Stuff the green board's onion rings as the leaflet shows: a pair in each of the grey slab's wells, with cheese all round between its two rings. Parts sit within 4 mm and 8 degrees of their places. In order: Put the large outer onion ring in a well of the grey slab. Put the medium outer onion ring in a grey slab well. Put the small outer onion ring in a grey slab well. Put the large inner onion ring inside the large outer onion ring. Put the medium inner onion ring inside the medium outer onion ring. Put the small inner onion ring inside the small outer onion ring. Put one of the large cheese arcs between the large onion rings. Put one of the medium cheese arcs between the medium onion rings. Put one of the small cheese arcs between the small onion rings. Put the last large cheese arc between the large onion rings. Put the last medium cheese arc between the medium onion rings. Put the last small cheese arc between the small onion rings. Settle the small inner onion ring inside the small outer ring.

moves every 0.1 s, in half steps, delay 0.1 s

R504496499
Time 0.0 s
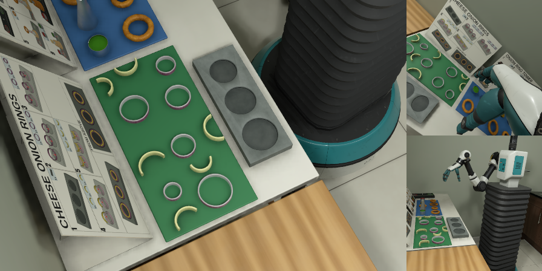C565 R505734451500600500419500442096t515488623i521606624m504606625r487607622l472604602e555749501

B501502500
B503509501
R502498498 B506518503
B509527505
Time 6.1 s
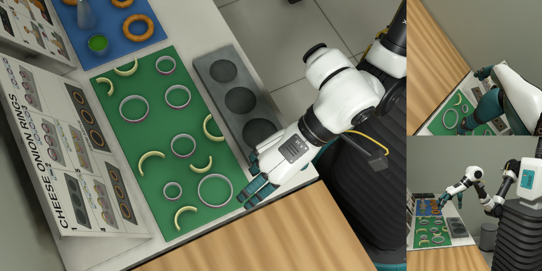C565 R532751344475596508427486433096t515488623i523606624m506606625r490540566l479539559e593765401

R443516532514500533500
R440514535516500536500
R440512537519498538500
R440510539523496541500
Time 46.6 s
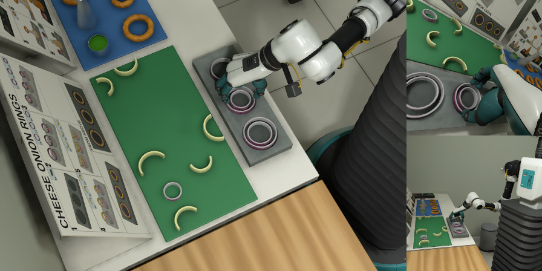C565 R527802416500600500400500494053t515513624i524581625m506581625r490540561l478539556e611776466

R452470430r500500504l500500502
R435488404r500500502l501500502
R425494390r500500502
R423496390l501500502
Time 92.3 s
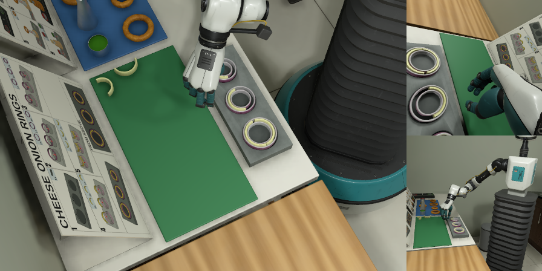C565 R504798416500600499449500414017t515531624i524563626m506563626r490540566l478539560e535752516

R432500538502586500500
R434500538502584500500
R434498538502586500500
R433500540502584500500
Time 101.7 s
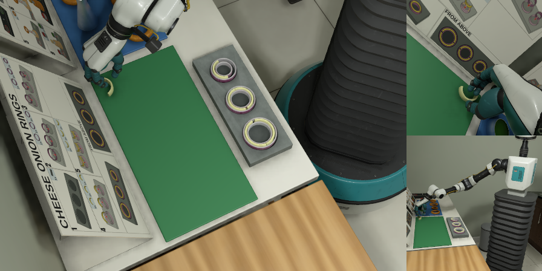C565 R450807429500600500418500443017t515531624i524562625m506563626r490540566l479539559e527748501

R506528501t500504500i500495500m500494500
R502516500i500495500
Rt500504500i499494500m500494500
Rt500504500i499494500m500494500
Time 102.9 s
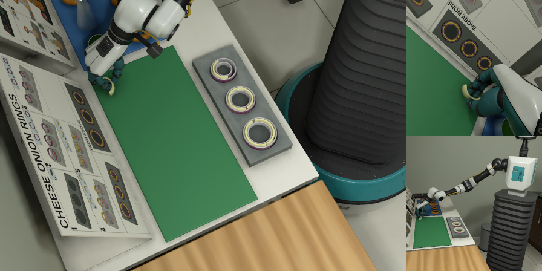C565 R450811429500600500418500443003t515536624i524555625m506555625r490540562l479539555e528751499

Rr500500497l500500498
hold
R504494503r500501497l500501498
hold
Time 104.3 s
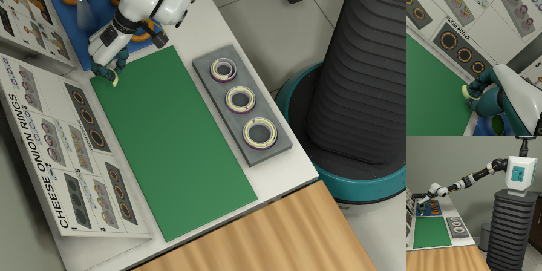C565 R460798430499600500415499447003t515536624i524554625m506555625r490542556l478542551e523739513

R632496515500514498500
R632498515500514498500
R632498515500514498500
R630498515500516498500
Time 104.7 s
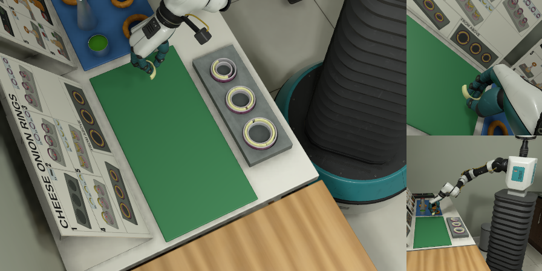C565 R485798434499600500411499455003t515536624i524554625m506555625r490542556l478542551e523730523

R626498514500516498500
R620498513500514498500
R614498512500512500500
R608500509500512500500
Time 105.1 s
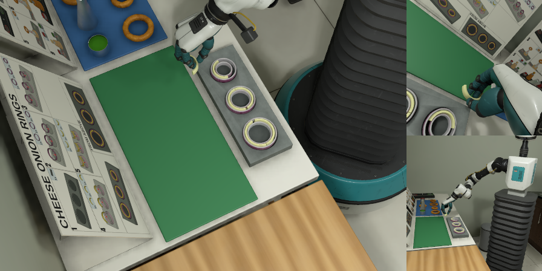C565 R509798437499600499407499464003t515536624i524554625m506555625r490542556l478542551e541752527

R590508507502510498500
R564522504502506498500
R536526501502504500500
hold
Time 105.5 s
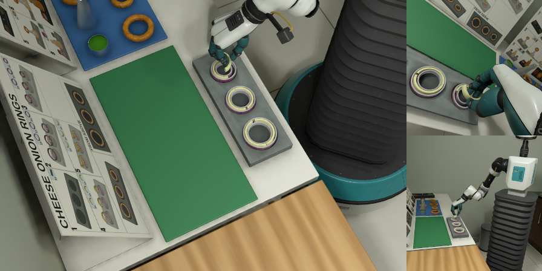C565 R522801439500600500405500469003t515536624i524554625m506555625r490542556l478542551e567769523

hold
R500498498
hold
hold
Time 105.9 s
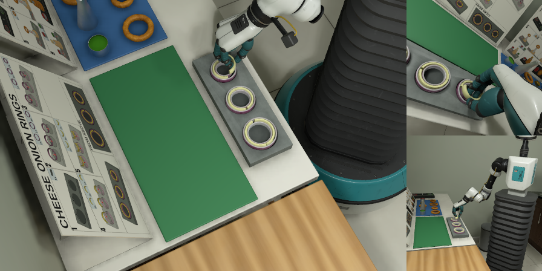C565 R523802439500600500405500470003t515536624i524554625m506555625r490542556l478542551e568770522

hold
R503498496
R501498496
hold
R501498496
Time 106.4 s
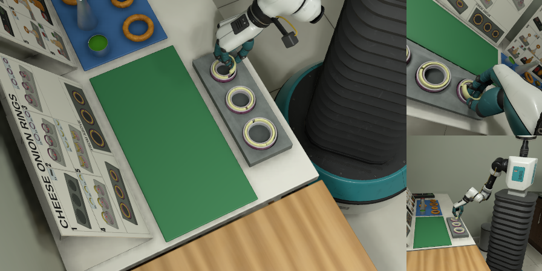C565 R523802439500600500405500470003t515536624i524554625m506555625r490542556l478542551e569770522

hold
hold
R503506496500498500500
R503514496t501508498i499496499m500496499r500501500
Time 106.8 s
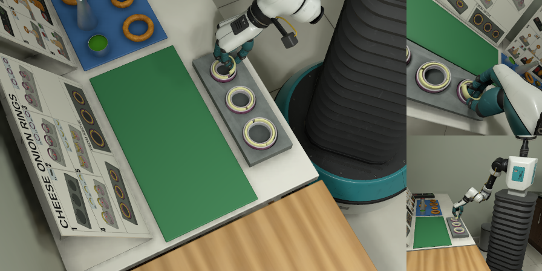C565 R523802439500600500405500470003t515536624i524554625m506555625r490542556l478542551e569771522

R503514496500498500500t500503499i500499499m500499499r500501500
R502508498t500499500i500501500m500501500r500499500
Rt500497500i500504500m500503500r500499500
Rt500497500i500504500m500504500
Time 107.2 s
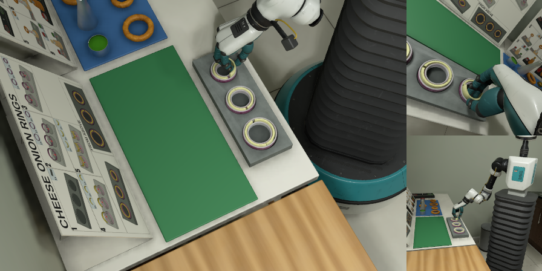C565 R523805438500600500405500468006t515535624i524555625m506556626r490542556l478542551e570771522

hold
Rt501500500i500504500m500503500r500499502l500499501
Rm500502500r500497503l500498505
Rr500499506l500499504
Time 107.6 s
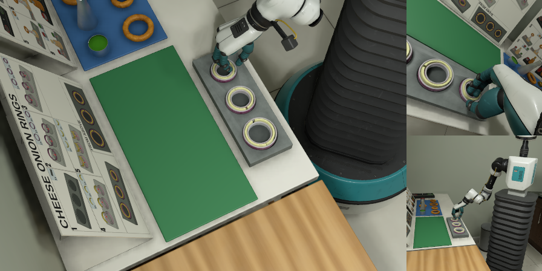C565 R523805438500600500405500468012t515533624i524560625m506560626r490541557l478541551e570771522

Rt500499500l501498504
R501484496r500500503l501499504
R499464494r500500502l501499504
R496436481t500488500i500512500m500513500r500500502
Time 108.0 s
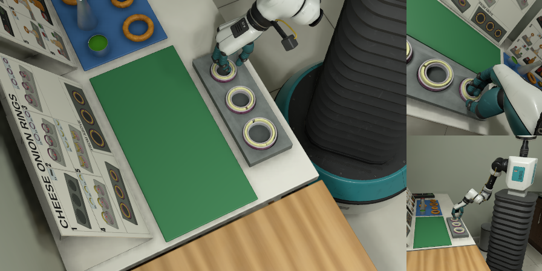C565 R523803438500600500405500469014t515532624i524561625m506561626r490540563l479539557e569770522

R489414463t500487500i500513500r500500502
R482402444r500500502
R478402433m500504500
R482412435
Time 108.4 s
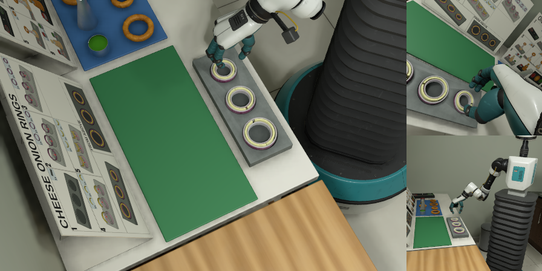C565 R520787431500600500405499469039t515520624i524574625m506573626r490540565l479539559e560772507

R485432448
R492456468
R497478485500500500500
hold
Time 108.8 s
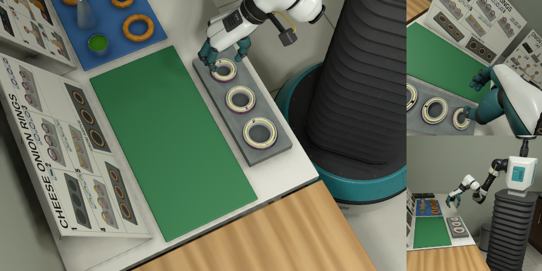C565 R517775421500600500405500468040t515519624i524574625m506574626r490540566l479539559e558773492

hold
hold
R508514510t500505500i500495500m500494499
R514534523
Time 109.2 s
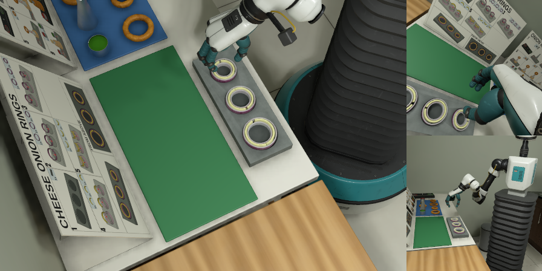C565 R517775422500600500405500468040t515519624i524574625m506574626r490540566l479539559e558773494

R520562543i500495500m500495500
R524580557500498500500t500503500i500495500m500496500
R526588564t500503500m500496500
R525588560
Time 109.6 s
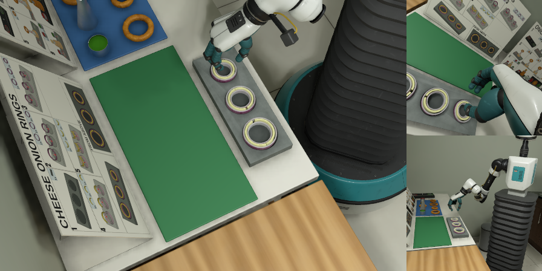C565 R521789431500600500405500468028t515524624i524567625m506567625r490540566l479539559e563772513

R518576542t500501500i499500500m500501500
R512562523t500503500i499498500m500499500
R505544507i500499500m500500501
R504536499i500498500m500498500
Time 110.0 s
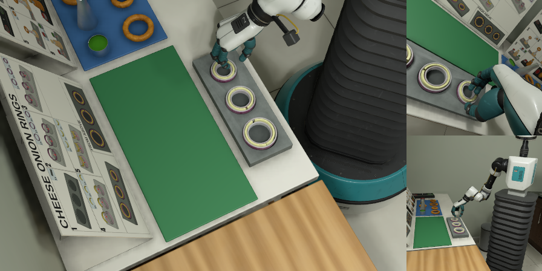C565 R524803439500600500405500468023t516527624i523565625m506566625r490540566l479539559e570770523

R500520498t499503500i500496500m500496500
R502508498t499504500i500495500m500495500
R500500498i500495500m500495500
R502500498t500504500i501500500m500500499
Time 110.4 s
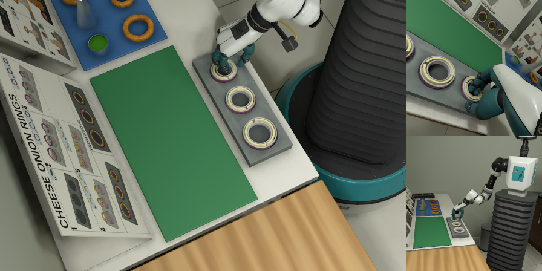C565 R524807439500600500405500468016t515531624i523562626m506562626r490540566l479539559e571771523

Ri500501500m500501500
Rt500504500m500501500
Rt500504500
Rt500502499i500497499m500498499
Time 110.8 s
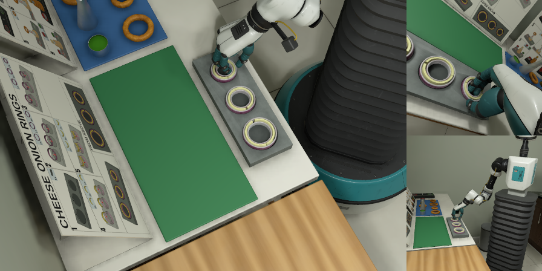C565 R524807439500600500405500468013t515535624i524563626m507563625r490540566l479539559e571771523

Rt501505498i499494498m500496498r500501498l500501498
Rt501509497i499493498m499494498r500500497l500500497
Rt501509497l501500497
Rr500500497l501501497
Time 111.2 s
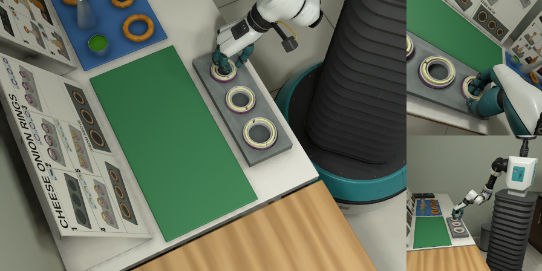C565 R524807439500600500405500468010t515536624i523561625m506561625r490540563l479539557e571771523

Rr500500497l501501498
Rm500496498l500500498
Rr500500497l500500498
Rl500500498
Rr499501497l500501498
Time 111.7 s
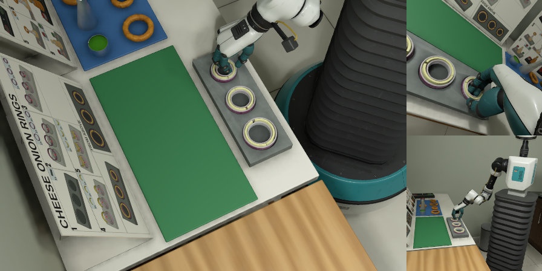C565 R524807439500600500405500468010t515536624i523561625m506561625r491540559l479540553e571771523

R502498498500496500500
R502498500500492500500l500501499
R500498500500488500500r500501499l500501499
R500498502500488500500
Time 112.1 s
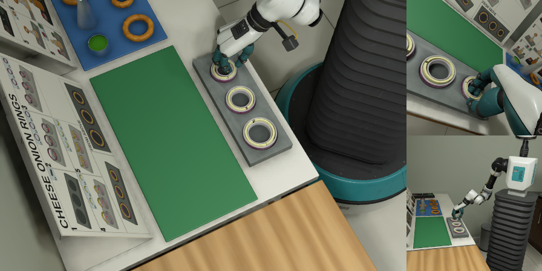C565 R524807439500600500407500464010t515536623i523561625m506561625r490541557l479541552e569769525

R500498502500488500500r500502499l500501499
R500498502500488500500t500508498
R500498500500490500500t500504499i500498499m500498499r500501500
R502498498t501500500i500501500m500501500r500499501l500499501
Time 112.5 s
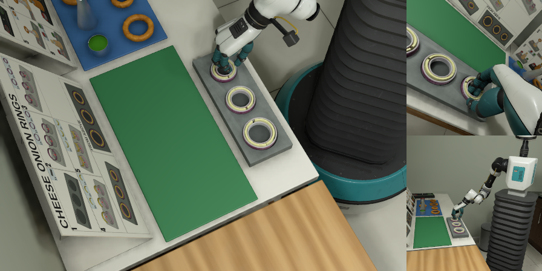C565 R523807440500600500410500457010t515535624i523560625m506561624r490543556l478542551e565766529

Rt500498500i500503500m500503500
Rt500497500i500503500m500503500r500499500
hold
hold
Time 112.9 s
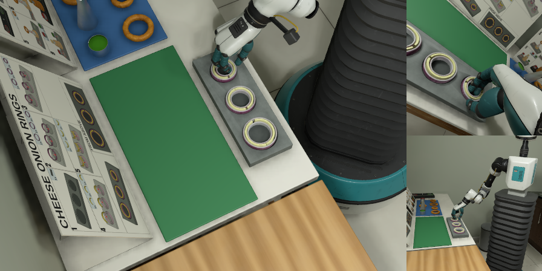C565 R523807440500600500410500456016t515533624i523563625m506564624r490542557l478541552e565766529

Rm500499500
Rt500498500m500500501r500498502l501500502
Rr500499506l501497503
Rt500497500l501498505
Ri500501500m500501500r500500503l500500503
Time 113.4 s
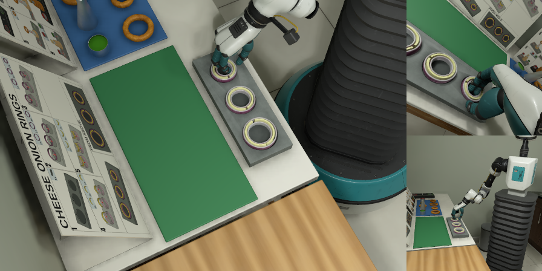C565 R523807440500600500410500456019t515530624i523564625m506564625r490540561l479539555e565766529

R500492498r500500502l500500502
R500472498r500500502l500500502
R500444492t500492500i500508500m500508500r500500502
R493418474t500490500i500509500m500509500r500500502l501500502
